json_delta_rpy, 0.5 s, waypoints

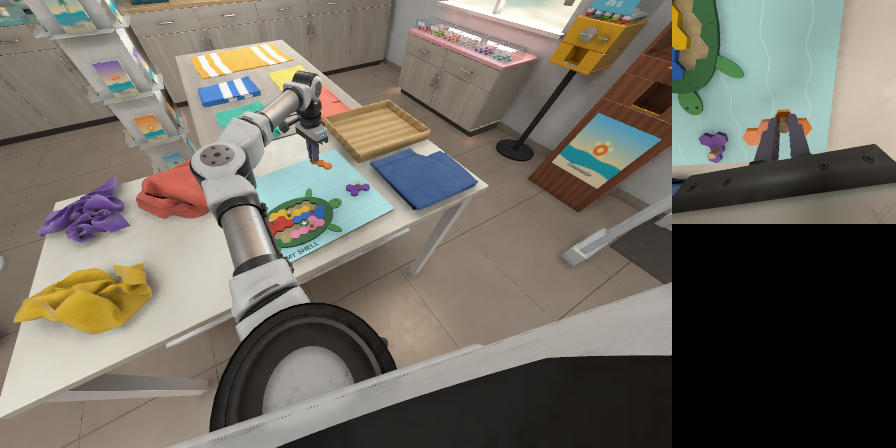R 889 -115 88, 1 0 -100, 90 44 1, 14. Camera 241 -19 576, 57 -16 -81, -26 -97 0

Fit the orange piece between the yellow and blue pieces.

{"arm": {"position": {"x": -45.6, "y": 22.7, "z": 0.0}, "rotation": {"roll": 0.1, "pitch": 0.5, "yaw": -42.9}, "grip": 0.00}}
